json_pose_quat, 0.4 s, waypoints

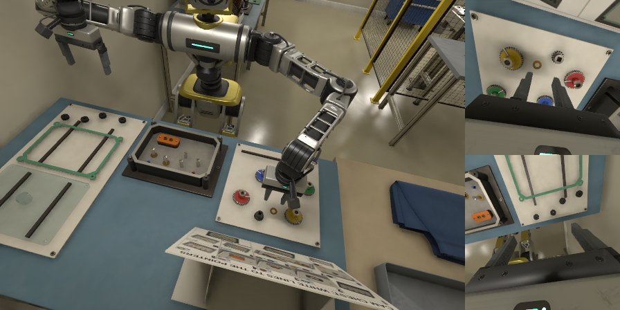R 281 -319 258, 0 -5 -100, -5 -100 5, 110. L 504 328 78, 0 -1 -100, -4 -100 1, 40. Base. Camera 873 196 692, -63 -3 -77, -17 98 11
{"right": {"position": [0.281, -0.319, 0.258], "rotation": [0.023, 0.999, -0.024, -0.001], "gripper": 0.110}, "left": {"position": [0.504, 0.328, 0.078], "rotation": [0.004, 1.000, -0.022, -0.002], "gripper": 0.040}, "base": [0.000, 0.000, 0.000]}

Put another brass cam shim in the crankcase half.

{"right": {"position": [0.281, -0.319, 0.257]}, "left": {"position": [0.508, 0.343, 0.030], "rotation": [0.000, 1.000, -0.021, 0.000], "gripper": 0.045}}
